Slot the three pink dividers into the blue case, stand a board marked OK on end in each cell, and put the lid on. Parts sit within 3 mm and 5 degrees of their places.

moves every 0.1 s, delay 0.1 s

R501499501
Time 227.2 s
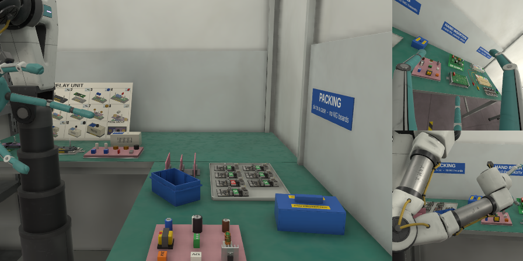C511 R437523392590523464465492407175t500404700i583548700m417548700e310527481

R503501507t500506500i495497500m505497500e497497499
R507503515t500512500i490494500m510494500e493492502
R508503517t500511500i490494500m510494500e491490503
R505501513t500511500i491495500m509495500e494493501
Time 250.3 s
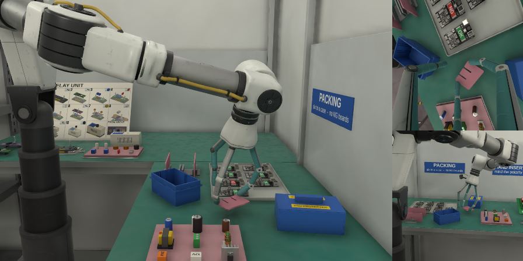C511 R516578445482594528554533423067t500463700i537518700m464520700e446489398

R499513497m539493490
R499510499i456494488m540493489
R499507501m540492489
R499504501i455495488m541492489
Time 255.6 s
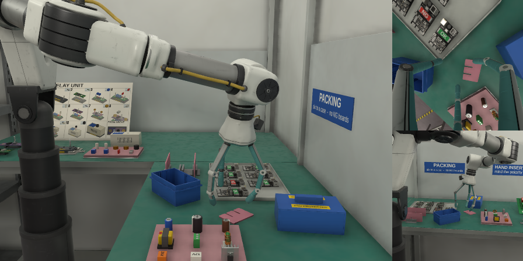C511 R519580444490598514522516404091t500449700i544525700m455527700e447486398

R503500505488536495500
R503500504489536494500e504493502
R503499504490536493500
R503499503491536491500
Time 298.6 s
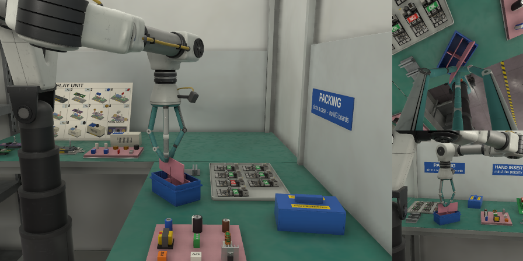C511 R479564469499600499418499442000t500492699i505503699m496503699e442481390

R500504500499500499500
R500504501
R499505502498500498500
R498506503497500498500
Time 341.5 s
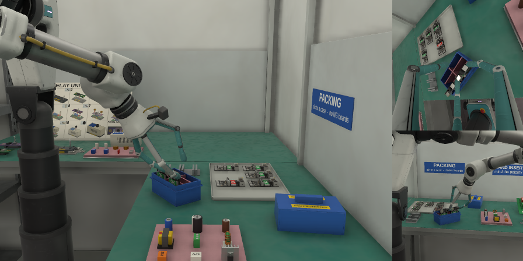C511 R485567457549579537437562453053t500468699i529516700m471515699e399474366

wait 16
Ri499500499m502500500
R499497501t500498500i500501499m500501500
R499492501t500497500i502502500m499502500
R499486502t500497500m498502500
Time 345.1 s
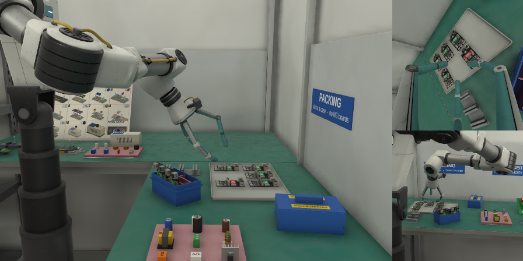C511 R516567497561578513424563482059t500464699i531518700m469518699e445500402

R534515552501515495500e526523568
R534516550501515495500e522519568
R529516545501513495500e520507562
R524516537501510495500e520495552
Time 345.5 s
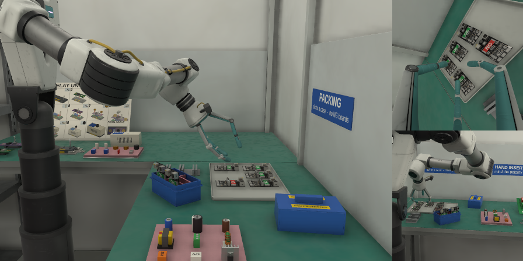C511 R528572513566575503425566496059t500464699i531518700m469518699e455507426

R516512524501506496500e516489534
R508510513500503498500e510491519
Re505494507
hold
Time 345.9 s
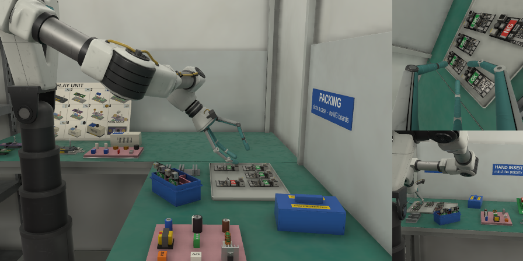C511 R535577523569572497428570503059t500464699i531518700m469518699e461505441

hold
hold
R500503500t500495500i504503500m496502500
R500508499500501500500e501498502
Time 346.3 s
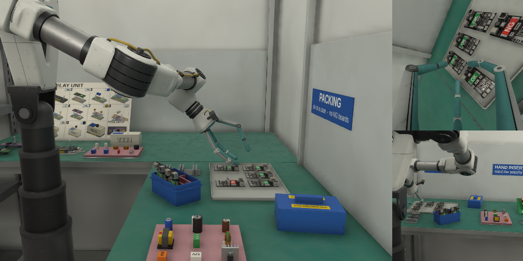C511 R535578523569572496428570503059t500464699i531518700m469518699e461504441

R500512499m497502500e503496503
R500512501e504494504
R499510502i501500500e504494504
R499506501e503494503
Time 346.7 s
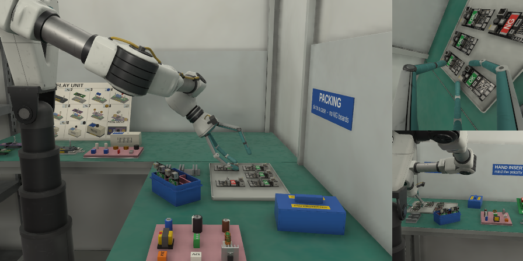C511 R536581523569572496428570504068t500460699i534520700m465520699e462504442

Re502495501
R499501501
hold
Rm498502501
Rm497502501
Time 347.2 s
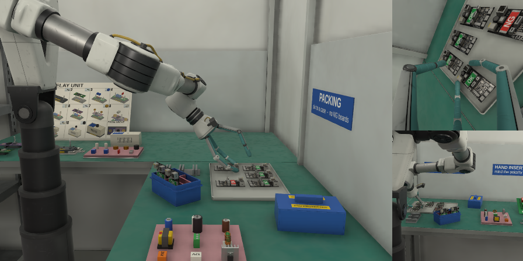C511 R536583523569572496428570504066t500460699i535520700m467519699e463502443

Rt500503500i497499500m501500501
R500500501t500508500i493496500m507497500e501498500
R500501502t500511500i490495500m504498500e503494502
Rt500505500i495498500m505497500e503494501
Rt500504500i500501500m501500500
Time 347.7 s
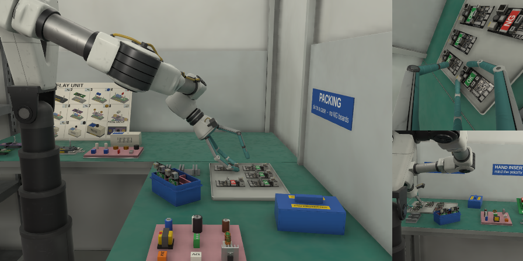C511 R536584523569572496428569504052t500469699i529516700m471517700e463501444

Rt500499500i498499499m503499499
Rt500499500
Rt500499500
hold
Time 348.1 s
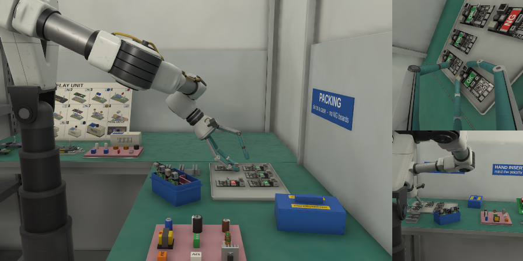C511 R536584523569572496428569504052t500469699i529516699m471516699e464501444

R498495501e502495499
R497490501e504489498
R493478501e506484495
R490467501e506481491
R485454500500499500500e506477486
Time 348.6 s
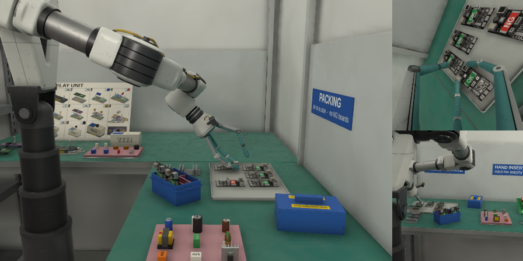C511 R535581523569572496428570504052t500469699i529516699m471516699e465498444

R481447497499498501500e505474482
R476450489498495504500e503471473
R471458479497492507500
R466469467496487510500
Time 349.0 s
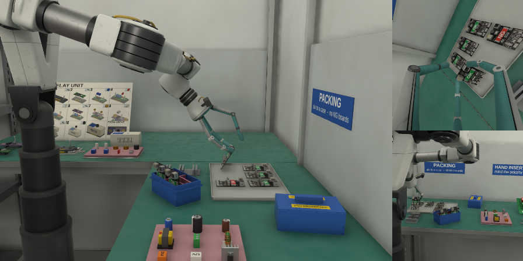C511 R529565522569573497427569502052t500469699i529516699m471516699e467489438

R462477459495484512500
R460481454495481512500
R459483453496480513500
R458484453497479512500
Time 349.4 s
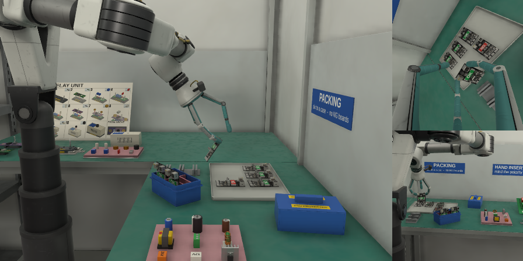C511 R517557509559580504421559486052t500469699i529515699m471516699e463480419

R458484453497479512500
R458485454498479511500
R459486455499479511500
R463493460500481509500
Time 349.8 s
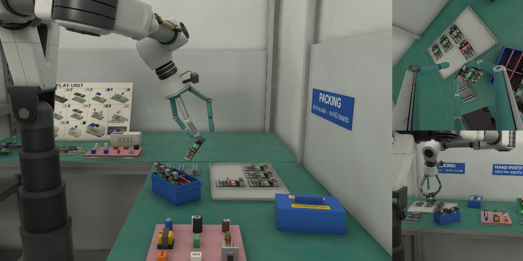C511 R502552493545588514420547464052t500469699i529515699m471516699e450473398

R469499467500484508500
R479504479500489505500
R488506490500494503500
R495504497500497501500
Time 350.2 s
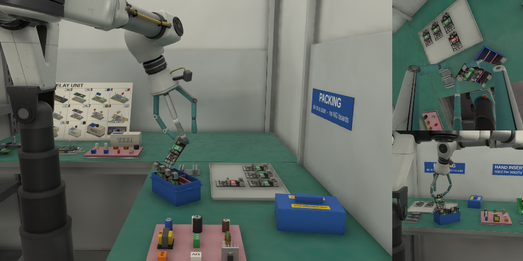C511 R490551481533592522424540448052t500469699i529515699m471516699e436470383

R498502500
hold
hold
hold
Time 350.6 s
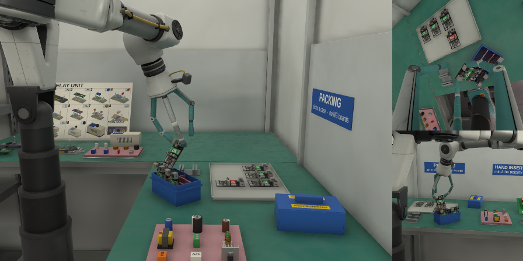C511 R489553480532592523426539446052t500469699i529515699m471516699e435471382

hold
hold
hold
hold
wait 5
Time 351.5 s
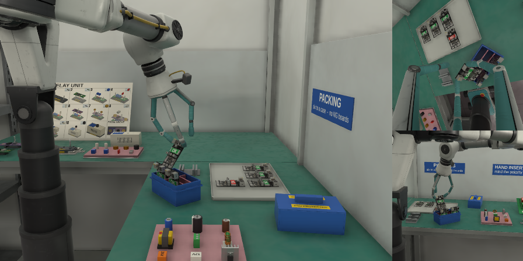C511 R489553480532592523425539446052t500469699i529515699m471516699e435471382

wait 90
R500504503
R502510504500501500500
R502516504
R502518503
R498516500
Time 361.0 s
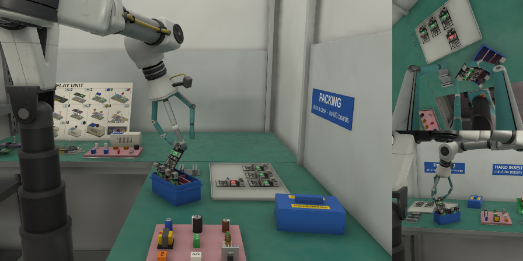C511 R490556481532592523425539447052t500469699i529515699m471516699e436472383

R494513498
R490507495
R487503493
R489505493499500501500
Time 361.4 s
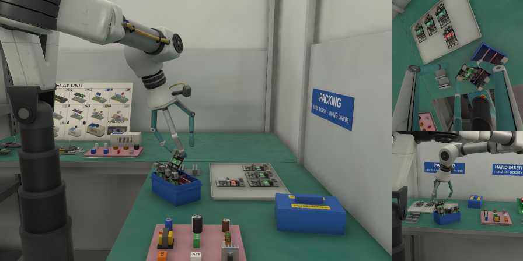C511 R489561480532592523425539447052t500469699i529515699m471516699e435474383

R491509496498500502500
R495513498496500506500
R496513500493500509500
R496509499491500513500
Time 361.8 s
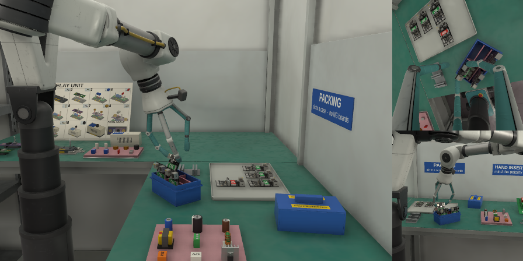C511 R486563478531593522424538447052t500469699i529515699m471516699e433475382

R493504497490500514500
R492502496491500512500
R492502496493500509500
R494504498
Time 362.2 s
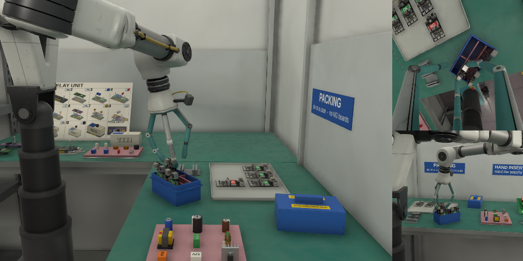C511 R483567476515598511420519443052t500469699i529515699m471516699e440475388

R497504499
R498503500
R499501501
hold
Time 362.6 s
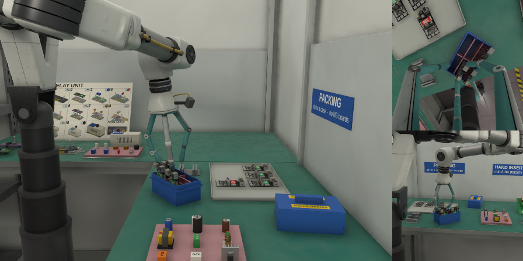C511 R482568475511599508419514443052t500469699i529515699m471516699e442476389

hold
Rm502500500
hold
hold
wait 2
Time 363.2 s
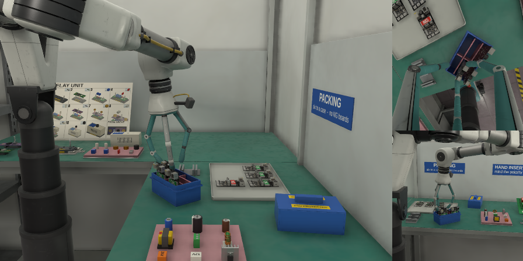C511 R482569475511599508419514443052t500469699i529515699m471516699e442476389

hold
hold
hold
hold
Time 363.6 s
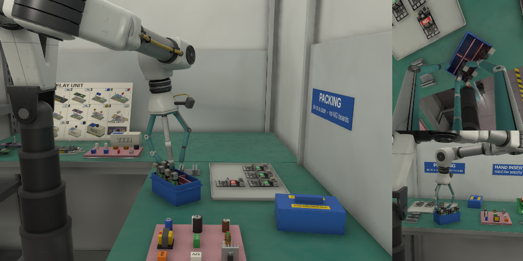C511 R482569475511599508419514443052t500469699i529515699m471516699e442476389

hold
hold
hold
hold
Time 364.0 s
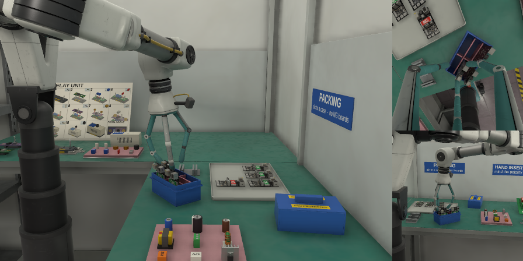C511 R482569475511599508419514443052t500469699i529515699m471516699e442476389

hold
hold
R499497501t500499500i498501500m501500500
R499492501t500497500i500502500m499501500e499494498
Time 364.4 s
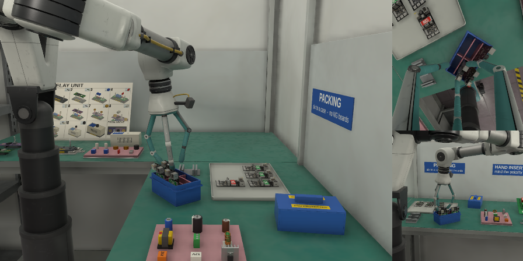C511 R482569475511599508419514443052t500469699i529515699m471516699e442476389

R499486501t500495500i502503500m498502500
R499483501m498502500
R500482501i502501500
R506479502500502499500
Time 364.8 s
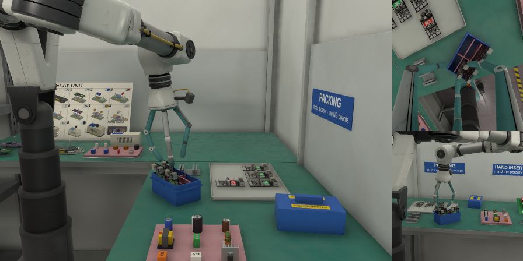C511 R482565475511599508419514443059t500464699i531518699m469518699e442474389

R515477503500504497500
R530485506500508493500
R544496509501511489500
R555507511501513486500
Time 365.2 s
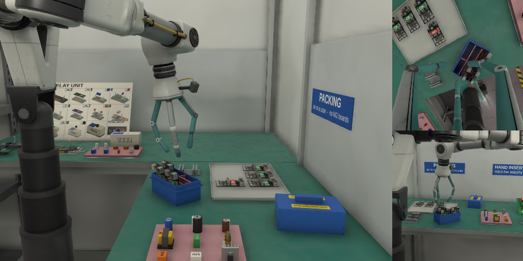C511 R488559476516598507417518448059t500464699i531518699m469518699e443471389

R560513511502513485500e515508517
R561515510502514484500e515510518
R561516510503514483500e514513519
R560516510504514483500e513517520
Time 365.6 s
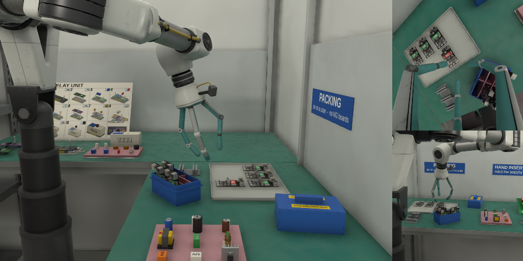C511 R510563479534594506414533462060t500464699i531518699m469518699e449474396

R560516511505513483500e513519522
R560516511505513483500e513519523
R561516511506513483500e512521524
R560517511507513483500e511523526
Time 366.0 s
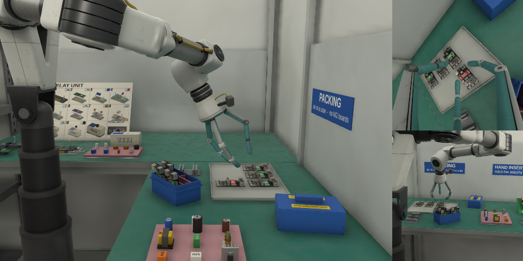C511 R532568483551586504417551478060t500464699i531518699m469518699e454479404

R559517510507512483500e510525527
R553519509506510485500e508525527
R544519508506508487500e506524525
R530515505504506491500
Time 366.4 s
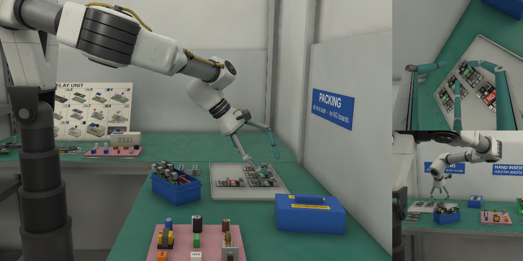C511 R553574486566575502425566493060t500464699i531518699m469518699e458487413

R516511503503503494500
R506505502
hold
hold
